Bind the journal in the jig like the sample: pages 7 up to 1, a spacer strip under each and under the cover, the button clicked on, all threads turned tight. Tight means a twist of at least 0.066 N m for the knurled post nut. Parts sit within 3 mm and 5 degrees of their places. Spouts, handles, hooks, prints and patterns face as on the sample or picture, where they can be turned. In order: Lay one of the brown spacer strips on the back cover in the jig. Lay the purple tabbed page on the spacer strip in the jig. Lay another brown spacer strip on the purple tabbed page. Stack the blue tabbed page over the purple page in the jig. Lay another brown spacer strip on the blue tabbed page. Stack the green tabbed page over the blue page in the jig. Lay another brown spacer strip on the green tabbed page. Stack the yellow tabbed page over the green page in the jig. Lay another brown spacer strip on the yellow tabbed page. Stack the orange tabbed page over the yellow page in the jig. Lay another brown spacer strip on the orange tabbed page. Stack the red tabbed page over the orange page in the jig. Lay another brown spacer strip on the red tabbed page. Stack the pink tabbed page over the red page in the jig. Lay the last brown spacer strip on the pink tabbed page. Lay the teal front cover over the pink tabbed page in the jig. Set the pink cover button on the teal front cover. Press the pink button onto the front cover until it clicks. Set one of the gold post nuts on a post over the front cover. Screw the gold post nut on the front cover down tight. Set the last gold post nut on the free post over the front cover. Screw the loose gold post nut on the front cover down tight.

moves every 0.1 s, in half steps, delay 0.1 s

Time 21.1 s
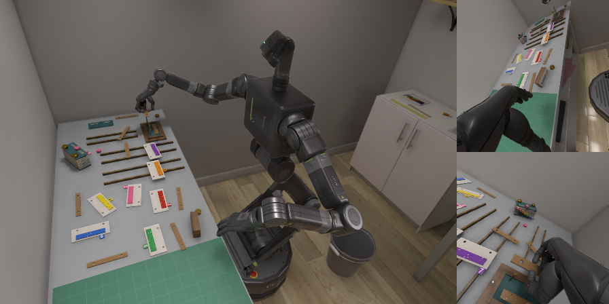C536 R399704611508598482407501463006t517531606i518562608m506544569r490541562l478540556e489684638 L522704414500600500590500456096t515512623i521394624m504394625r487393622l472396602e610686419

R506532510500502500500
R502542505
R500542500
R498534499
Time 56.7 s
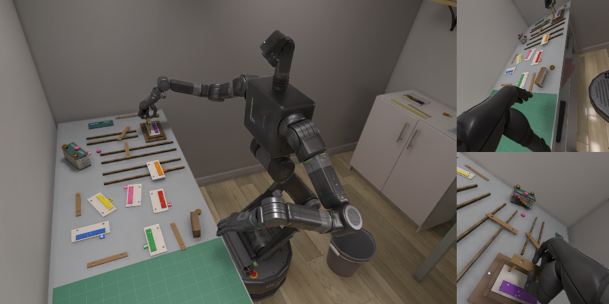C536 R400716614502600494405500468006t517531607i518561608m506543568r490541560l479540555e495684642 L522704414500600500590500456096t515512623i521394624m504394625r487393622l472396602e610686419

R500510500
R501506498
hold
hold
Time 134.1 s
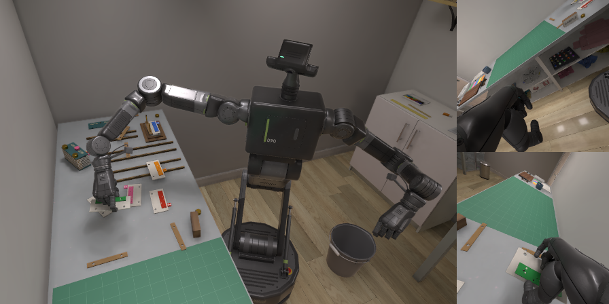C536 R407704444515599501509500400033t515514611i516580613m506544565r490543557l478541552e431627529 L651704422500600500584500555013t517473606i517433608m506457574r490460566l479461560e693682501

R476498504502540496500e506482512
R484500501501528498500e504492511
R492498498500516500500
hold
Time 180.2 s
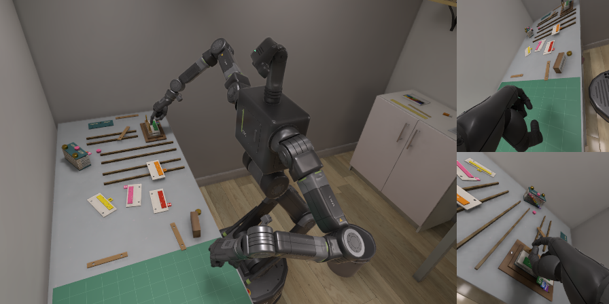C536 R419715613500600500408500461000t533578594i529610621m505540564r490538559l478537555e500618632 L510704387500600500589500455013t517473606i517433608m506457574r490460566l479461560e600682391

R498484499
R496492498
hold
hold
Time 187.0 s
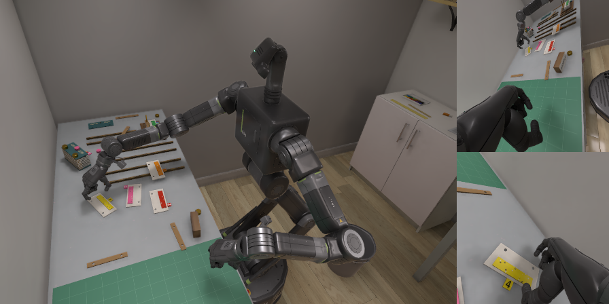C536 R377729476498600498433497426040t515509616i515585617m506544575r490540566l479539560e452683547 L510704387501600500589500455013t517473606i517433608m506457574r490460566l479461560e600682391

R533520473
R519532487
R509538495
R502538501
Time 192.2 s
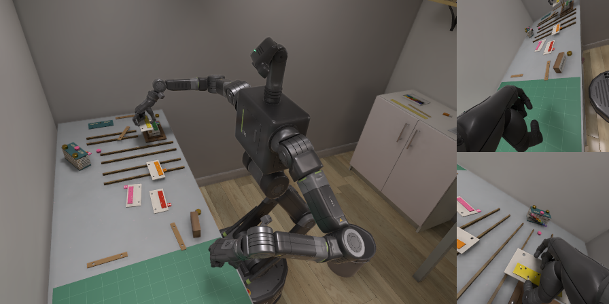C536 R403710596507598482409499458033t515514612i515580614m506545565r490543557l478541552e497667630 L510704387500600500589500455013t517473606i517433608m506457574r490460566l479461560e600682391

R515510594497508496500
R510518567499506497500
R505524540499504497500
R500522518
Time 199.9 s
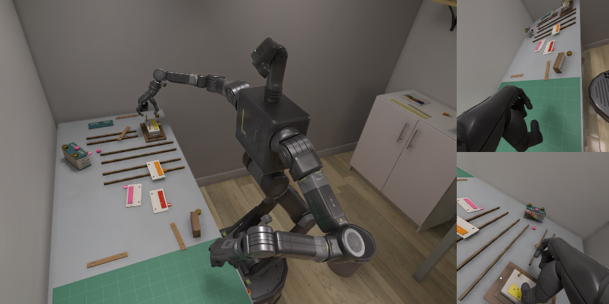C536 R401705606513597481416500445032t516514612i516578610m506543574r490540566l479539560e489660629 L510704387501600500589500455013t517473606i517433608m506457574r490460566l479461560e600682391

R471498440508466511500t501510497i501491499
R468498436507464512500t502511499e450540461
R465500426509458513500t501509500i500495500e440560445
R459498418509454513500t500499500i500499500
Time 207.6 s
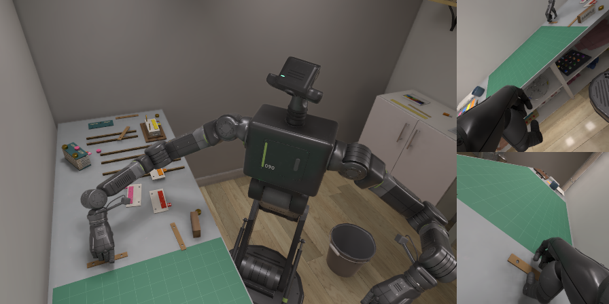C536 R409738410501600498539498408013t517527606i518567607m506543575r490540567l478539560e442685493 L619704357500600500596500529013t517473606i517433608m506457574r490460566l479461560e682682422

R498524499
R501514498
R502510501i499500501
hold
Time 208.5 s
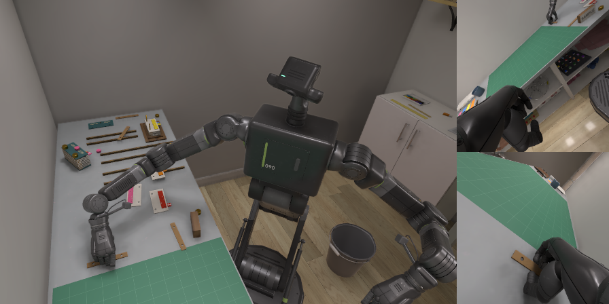C536 R409742410500600498538498408009t517530606i518564607m506543575r490540567l478539560e442686492 L620704357500600500596500529013t517473606i517433608m506457574r490460566l479461560e682682422

Ri500496501
Rt500499500i500500501
Rt500500499i500498499m500500498r500500498l501501499
Rm500500497r500500497l501501498
R501506503m500500497r500500497l501500497
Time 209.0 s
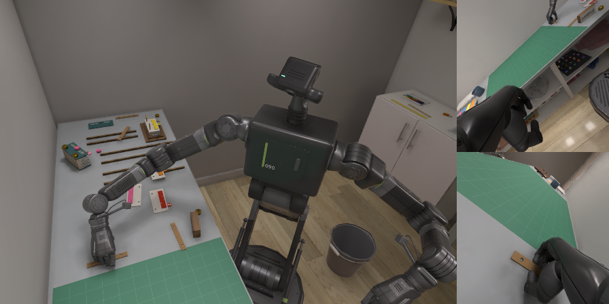C536 R409742410500600498538498408007t517531605i518561607m506543573r490540566l479539559e442686492 L620704357500600500596500529013t517473606i517433608m506457574r490460566l479461560e682682422

R501498503m500500497r500500497l500500497
R501486503
R500472500t501501500m500500497r500501498
R500462500l500501499
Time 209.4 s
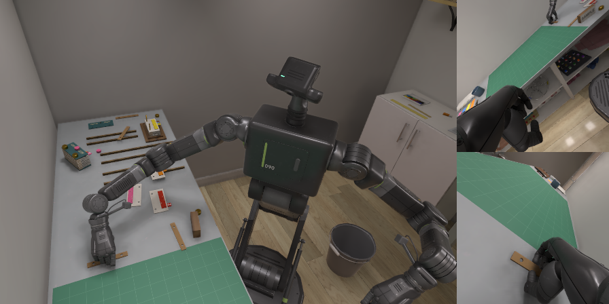C536 R409740410501600499539498408007t517531606i518561607m506543570r490540562l479539556e442685493 L619704357500600500596500529013t517473606i517433608m506457574r490460566l479461560e682682422

R500462500i500498500e489480508
R500470500t500502500e490482506
R499480497
hold
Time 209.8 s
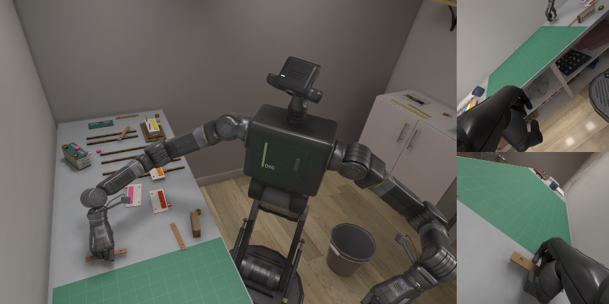C536 R409734410500600498539498408006t518531606i518561608m506543568r490541561l479540555e440682494 L619704357500600500596500529013t517473606i517433608m506457574r490460566l479461560e682682422

R500496500t500503499i501497499r500500499
hold
R500498500
hold
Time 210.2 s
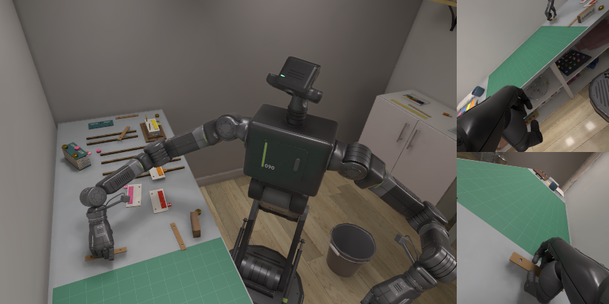C536 R409733410501600498539498408006t518531607i518561608m506543568r490541561l479540555e440681494 L619704357500600500596500529013t517473606i517433608m506457574r490460566l479461560e682682422

R501494498500502500500
R501484498501506498500
R501464498501516498500
R503442499501528498500
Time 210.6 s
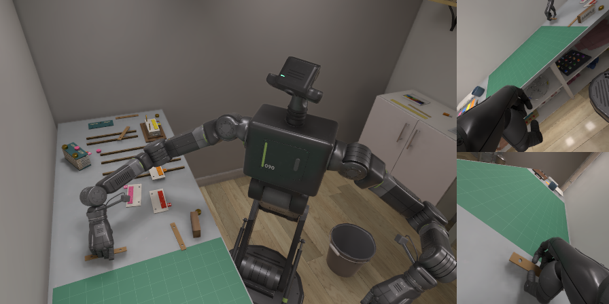C536 R409731410501600499536498407006t518531607i519561608m506543568r490541561l479540555e440680496 L619704357500600500596500529013t517473606i517433608m506457574r490460566l479461560e682682422

R505420498502542496500
R505400498503554495500
R506404496503558495500
R506418496501560494500
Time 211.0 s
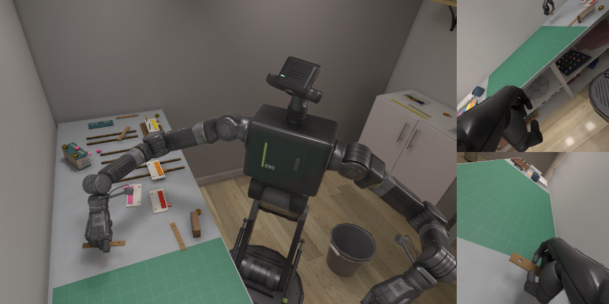C536 R410714410503600499506499400006t518531607i519561608m506543568r490541561l479540555e437671504 L619704357500600500596500529013t517473606i517433608m506457574r490460566l479461560e682682422

R507442494501556494500
R504466495500550496500
R504484497500538496500
R503494499499524497500
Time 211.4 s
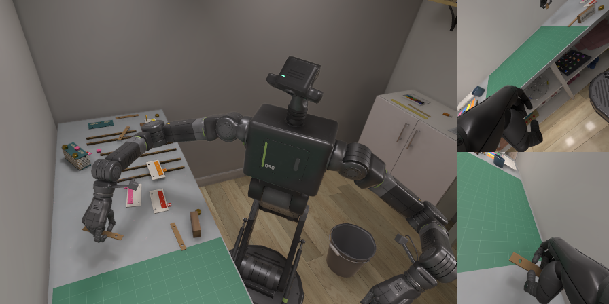C536 R411704409505600498469499405006t518531607i519561608m506543568r490541561l479540555e436666508 L619704357500600500596500529013t517473606i517433608m506457574r490460566l479461560e682682422

R501498498501514498500
hold
hold
hold
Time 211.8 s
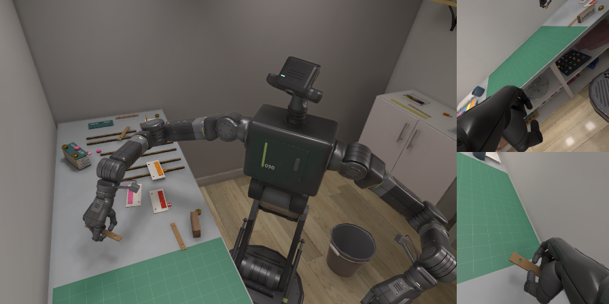C536 R411704409506600497461500408006t518531607i519561608m506543568r490541561l479540555e436666508 L619704357500600500596500529013t517473606i517433608m506457574r490460566l479461560e682682422

R500500500
hold
B497498496
B491492484
B481483467
B470475450
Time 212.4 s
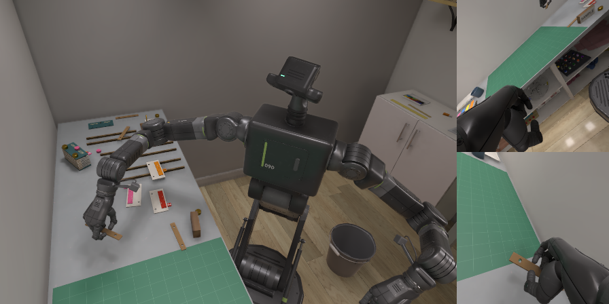C536 R409704415506600498458501409006t518531607i519561608m506543568r490541561l479540555e436666518 L616705357500600501596500527013t517473606i517433608m506457574r490460566l479461560e678682421

B462469439
B459466432
B458466431
B459468434
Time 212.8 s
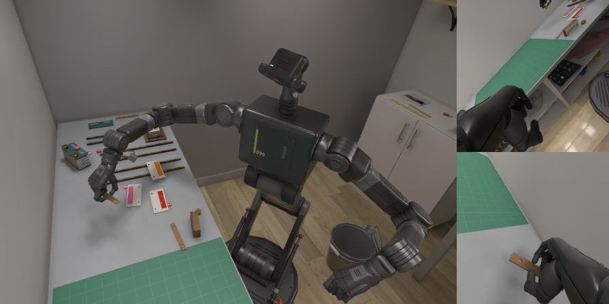C536 R396704465506600496443500418006t518531607i519561608m506543568r490541561l479540555e442665562 L589704371500600500600499509013t517473606i517433608m506457574r490460566l479461560e661682421

B464472442
B474479455
B483486470
B493493486
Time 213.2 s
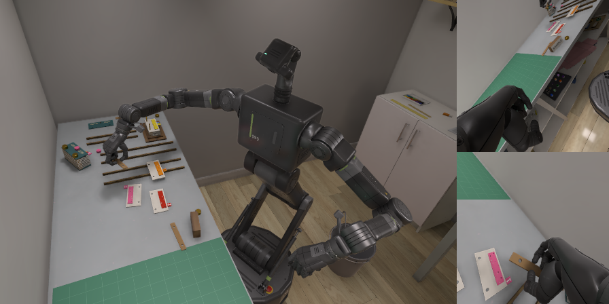C536 R394704509505600495430500428006t518531607i519561608m506543568r490541561l479540555e452666593 L569704386500600500600500493013t517473606i517433608m506457574r490460566l479461560e650682423

B496493489
B493484477
B486472458
B481463444
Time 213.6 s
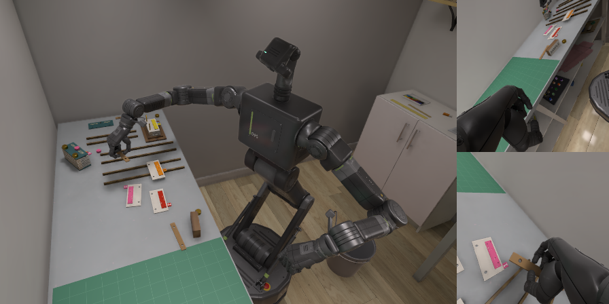C536 R393703520505600496427501432006t518531607i519561608m506543568r490541561l479540555e456666607 L561705388500600501599500488013t517473606i517433608m506457574r490460566l479461560e642682424

B476457435
B474454431
B474455431
B477458435
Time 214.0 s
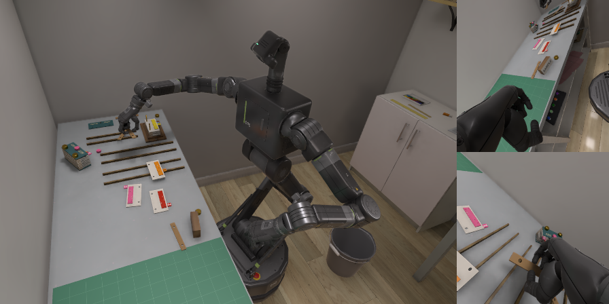C536 R392704574504600494415500447006t518531607i519561608m506543568r490541561l479540555e471666645 L532704412501600500595499469013t517473606i517433608m506457574r490460566l479461560e618682430

B481464444
B486473458
B491484474
hold
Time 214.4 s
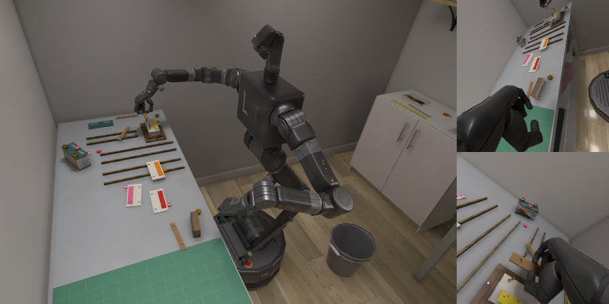C536 R399704614503600493408500461006t518531607i519561608m506543568r490541561l479540555e486666669 L514704433501600500589499455013t517473606i517433608m506457574r490460566l479461560e603682436

hold
hold
hold
hold
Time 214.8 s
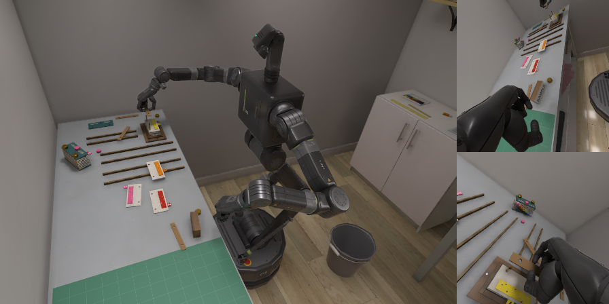C536 R400703613503600494408500461006t518531607i519561608m506543568r490541561l479540555e486666668 L513705432501600500589500455013t517473606i517433608m506457574r490460566l479461560e603682435

hold
hold
hold
hold
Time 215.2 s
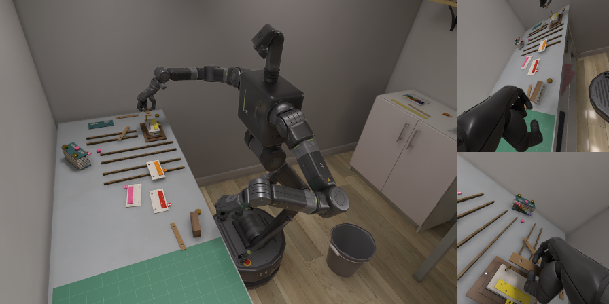C536 R400704615503600494408500461006t518531607i519561608m506543568r490541561l479540555e486666669 L513704433500600500589500454013t517473606i517433608m506457574r490460566l479461560e603682436

R500508496
R503520495500502500500
R503538495
R499548497
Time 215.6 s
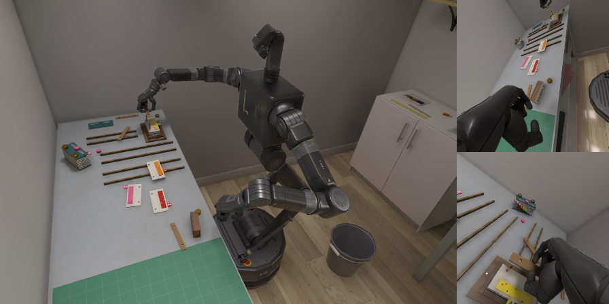C536 R400707614503600494408500462006t518531607i519561608m506543568r490541561l479540555e486667668 L513704433500600500589500454013t517473606i517433608m506457574r490460566l479461560e603682436

R498548499
R498538499
R501526498
R501518498
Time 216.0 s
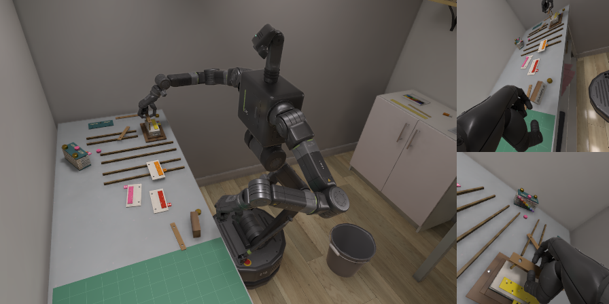C536 R400715614503600493408500462006t518531607i519561608m506543568r490541561l479540555e487671668 L513704433500600500589500454013t517473606i517433608m506457574r490460566l479461560e603682436

R500512500
R498506499
hold
hold
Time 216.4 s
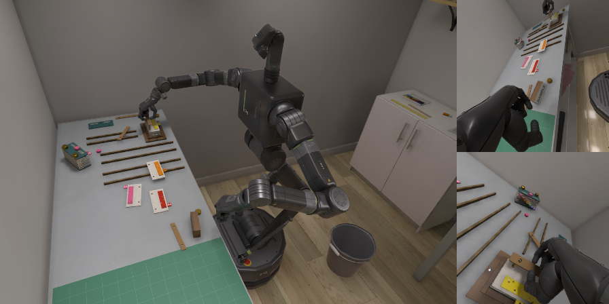C536 R400718614503600494408500462006t518531607i519561608m506543568r490541561l479540555e487671667 L513704433500600500589500454013t517473606i517433608m506457574r490460566l479461560e603682436

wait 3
R499498502498502499500
R499500502495502497500
R496500503495502497500
R497500501495502497500
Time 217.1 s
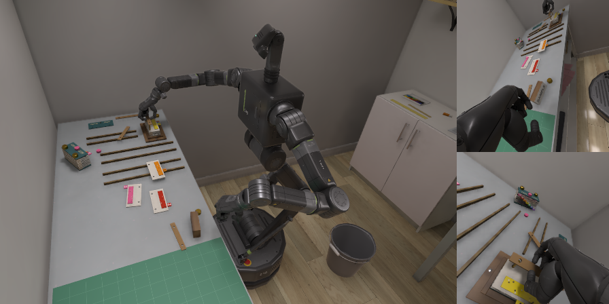C536 R400718614504600491407500463006t518531607i519561608m506543568r490541561l479540555e488672667 L513704433500600500589500454013t517473606i517433608m506457574r490460566l479461560e603682436

R497502501
R498508499
R496510498
R497510496
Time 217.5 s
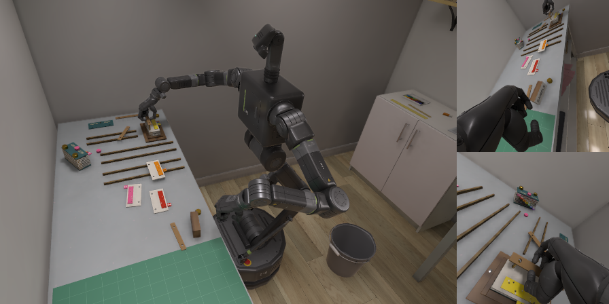C536 R400719614504599489407500464006t518531607i519561608m506543568r490541561l479540555e488672667 L513704433500600500589500454013t517473606i517433608m506457574r490460566l479461560e603682436

hold
R501504498
R502504501
R504502502
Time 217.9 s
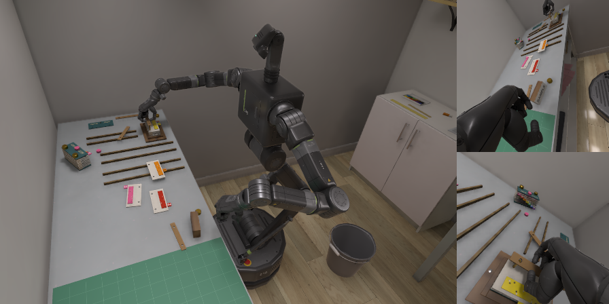C536 R400720614504599490407500464006t518531607i519561608m506543568r490541561l479540555e488673667 L513704433500600500589500454013t517473606i517433608m506457574r490460566l479461560e603682436

R502502501
R498502499
R496504498
R498504499
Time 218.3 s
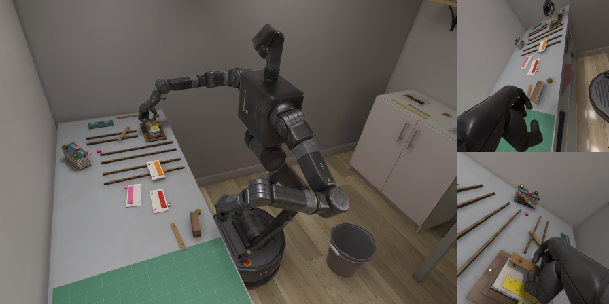C536 R400721614504599489407500464006t518531607i519561608m506543568r490541561l479540555e488673667 L513704433500600500589500454013t517473606i517433608m506457574r490460566l479461560e603682436

hold
hold
hold
R498500499
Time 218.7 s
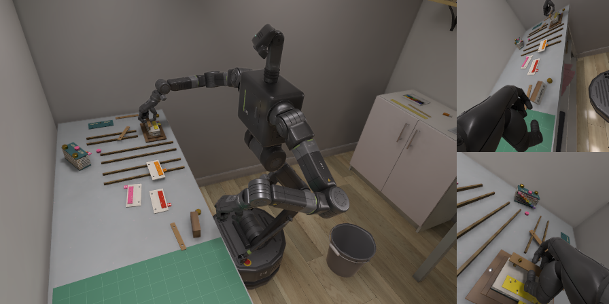C536 R400721614504599490407500464006t518531607i519561608m506543568r490541561l479540555e488673667 L513704433500600500589500454013t517473606i517433608m506457574r490460566l479461560e603682436

R498502499
R498506499
R500512500
R500520500
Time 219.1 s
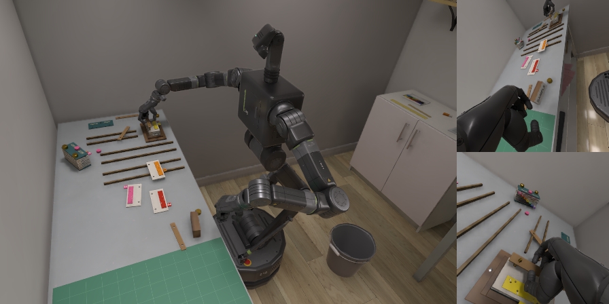C536 R400723614504599489407500464006t518531607i519561608m506543568r490541561l479540555e488674666 L513704433500600500589500454013t517473606i517433608m506457574r490460566l479461560e603682436

R500526500
R500526500
R498524499
R499516497
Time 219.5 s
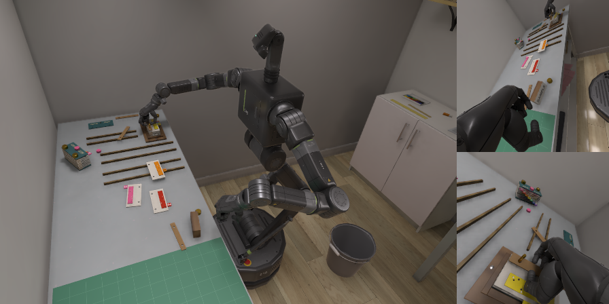C536 R400728614504599490407500464006t518531607i519561608m506543568r490541561l479540555e488676665 L513704433500600500589500454013t517473606i517433608m506457574r490460566l479461560e603682436

R499510497i500498499
R500504500t500501500i500499500
Rt500499500i500501500
Rt500498500i500501500
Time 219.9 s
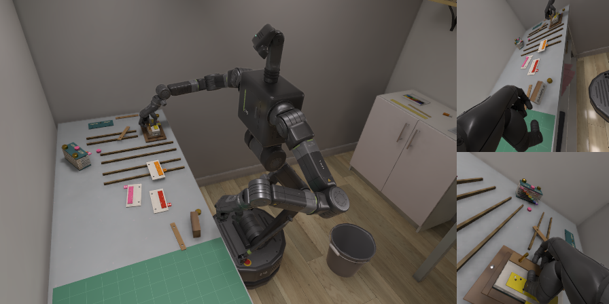C536 R400729614504599489407500464006t518531607i518561608m506543568r490541561l479540555e488677665 L513704433500600500589500454013t517473606i517433608m506457574r490460566l479461560e603682436

Rt500497500i500502500
Rt500496501i500503500
Rt500495501i500504500
hold
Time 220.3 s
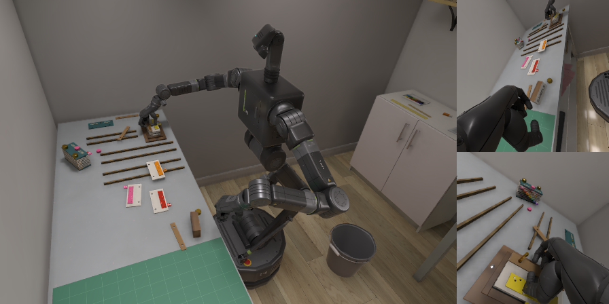C536 R400729614504599490407500464011t518528606i518564608m506543568r490541561l479540555e488677665 L513704433500600500589500454013t517473606i517433608m506457574r490460566l479461560e603682436

Rt500496501
Rt499496501
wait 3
R500494500
R500484500
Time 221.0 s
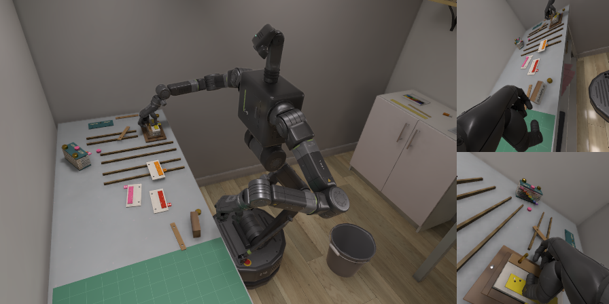C536 R400729614504599490407500464015t517525606i518566608m506543568r490541561l479540555e488677665 L513704433500600500589500454013t517473606i517433608m506457574r490460566l479461560e603682436

R500466500
R498450499t500503500i499501500m500500503r500500502l500500502
R499438497t500503499m500500504
R500438496t500499499i499504499m500500505
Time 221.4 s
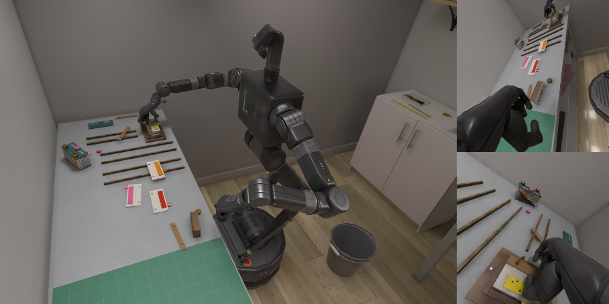C536 R400722614504599490407500464015t517525607i518567608m506543570r490541562l478540556e488673667 L513704433500600500589500454013t517473606i517433608m506457574r490460566l479461560e603682436

R505456480t499492499i498509499r500500502l500500502
R509478462t498487504i498514504
R518494433502498501500t498489505i498511505m500500501r500500502
R524498412504498502500r500500502l500499501
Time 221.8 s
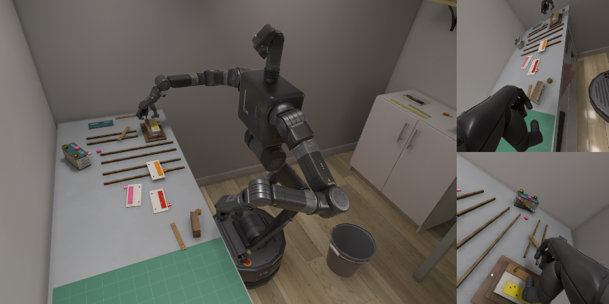C536 R401715609504599490407500464030t516516609i516578610m506543574r490541564l478540558e486673666 L513704433500600500589500454013t517473606i517433608m506457574r490460566l479461560e603682436

R532500391505498503500
R535500379505498503500
R539498372505496504500l501500501
R539498372505496504500
